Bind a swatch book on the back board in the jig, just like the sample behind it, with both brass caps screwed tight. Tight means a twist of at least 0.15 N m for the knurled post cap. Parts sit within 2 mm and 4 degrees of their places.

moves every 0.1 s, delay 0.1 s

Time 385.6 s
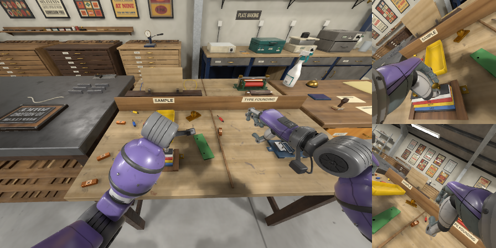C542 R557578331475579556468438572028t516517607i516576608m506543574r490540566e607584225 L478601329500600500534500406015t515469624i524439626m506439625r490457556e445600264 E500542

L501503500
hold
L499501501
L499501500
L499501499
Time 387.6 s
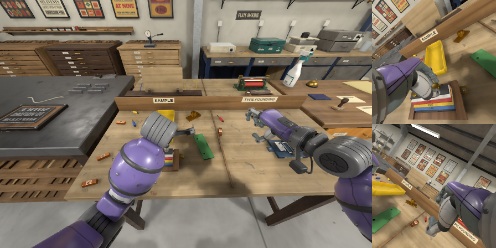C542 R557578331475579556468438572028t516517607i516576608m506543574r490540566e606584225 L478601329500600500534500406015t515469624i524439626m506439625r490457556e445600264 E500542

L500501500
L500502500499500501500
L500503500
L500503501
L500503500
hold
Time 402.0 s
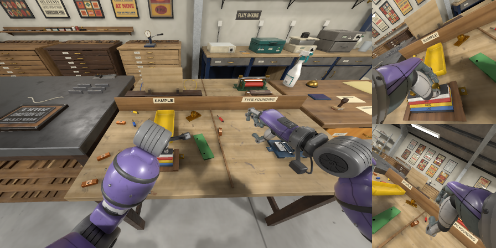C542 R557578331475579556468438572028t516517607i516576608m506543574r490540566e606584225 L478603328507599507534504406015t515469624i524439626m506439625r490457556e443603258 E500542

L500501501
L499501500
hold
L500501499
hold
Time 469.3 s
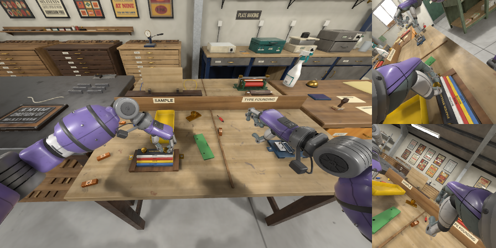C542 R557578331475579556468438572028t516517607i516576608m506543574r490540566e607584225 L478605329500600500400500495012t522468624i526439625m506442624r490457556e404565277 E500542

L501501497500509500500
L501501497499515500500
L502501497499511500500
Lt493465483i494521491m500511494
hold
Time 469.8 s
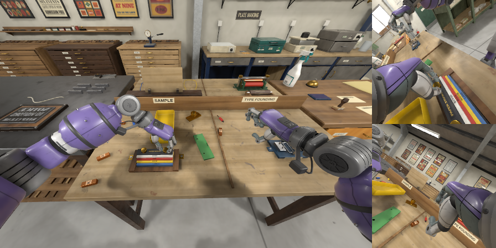C542 R557578331475579556468438572028t516517607i516576608m506543574r490540566e607584225 L478605329500600500400500508012t520468624i526439625m506442624r490457556e406565279 E500542

L501501497499502501500
Lt492465483
hold
Lt491467484i495519492m500510495
Lt490470486i495518493m500509495e505509498
Lt489472488i495517494m501508496e509516496
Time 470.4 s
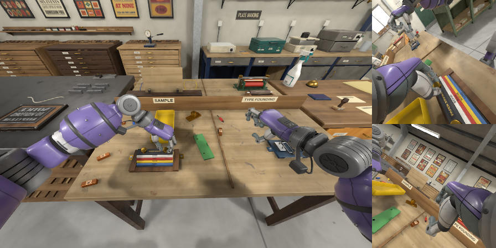C542 R557578331475579556468438572028t516517607i516576608m506543574r490540566e607584225 L478605329500600500400500509012t519467624i526438626m505442624r490457556e406565279 E500542

L501502497t504478492i495518494m500508497e510518496
Lt514488496i497511496m499509496e511518496
L497501499500497500500t512492498i499508497m499508497r500500501e507515494
L497502499500492500500t511505503i500499499m500499499r500501504e500509492
L497502499500489501500t510520506i501489501m500490501r500501505
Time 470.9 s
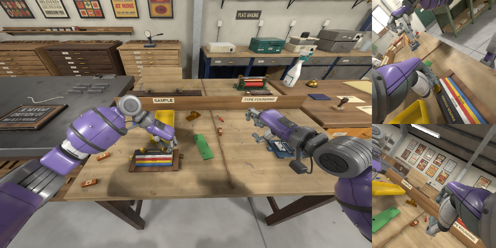C542 R557578331475579556468438572028t516517607i516576608m506543574r490540566e606584225 L479605329501600500400501508000t504451618i523445624m506443624r490457556e411574277 E500542

L497502498499489501500t509525506i501486501m500487501r500503507
L497502497499492501500t510530507i500487501r500502507
Lt510532506i500494500r500501505
Lt514529505m500499500
L497503498t514521502
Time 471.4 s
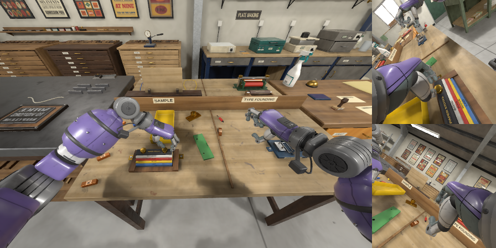C542 R557578331475579556468438572028t516517607i516576608m506543574r490540566e606584225 L478605329500600501400500493027t509472622i524430625m507429625r490460566e410575275 E500542

L499496500t502499500
L501492500t497490500
L501490500t495488500
L500490500
L494490500500497498500
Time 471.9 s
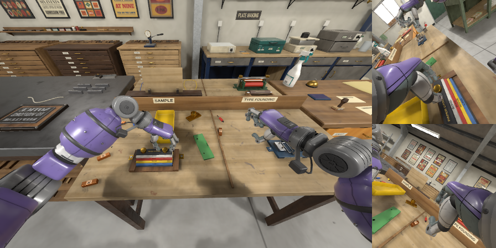C542 R557578331475579556468438572028t516517607i516576608m506543574r490540566e606584225 L478603328499600500400499493035t516480624i524429625m507429625r490460566e409574275 E500542

L484490501500493496500
L473488502501487492500
L465485502503481488500
L461484501504477487500
L463484500505476486500
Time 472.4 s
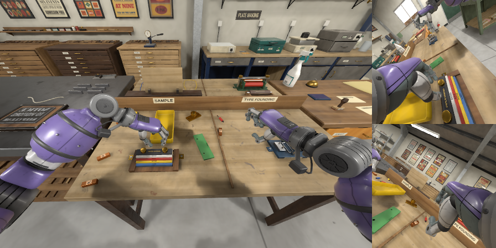C542 R557578331475579556468438572028t516517607i516576608m506543574r490540566e606584225 L468596329511599503404512474032t516477624i524429625m507429625r490460566e399573266 E500542

L465485501507476486500
L465485501508475487500
L466486500509475488500
L465486500511475489500
L464485500512476491500
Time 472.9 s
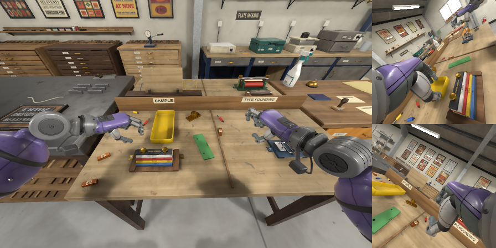C542 R557578331475579556468438572028t516517607i516576608m506543574r490540566e607584225 L449587330529592526432539438032t516477624i524429625m507429625r490460566e384569240 E500542

L465485500511477492500e498502460
L468486500510480493500e507516467
L474490500508486496500
L483494501504492498500
L492498501
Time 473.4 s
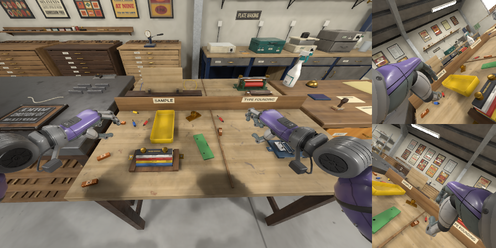C542 R557578331475579556468438572028t516517607i516576608m506543574r490540566e606584225 L431578331526580554465560428032t515477624i524429625m507429625r490460566e382570221 E500542

L498501500500499500500
hold
hold
hold
hold
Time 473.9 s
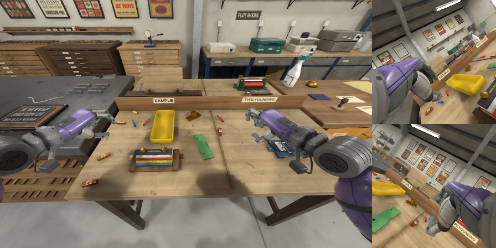C542 R557578331475579556468438572028t516517607i516576608m506543574r490540566e606584225 L429578331525579556468561428032t515477624i524429625m507429625r490460566e383571219 E500542

hold
hold
hold
hold
hold
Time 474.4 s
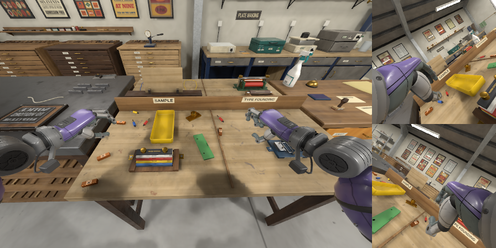C542 R557578331475579556468438572028t516517607i516576608m506543574r490540566e606584225 L429578331525579556468561428032t515477624i524429625m507429625r490460566e383571220 E500542

done
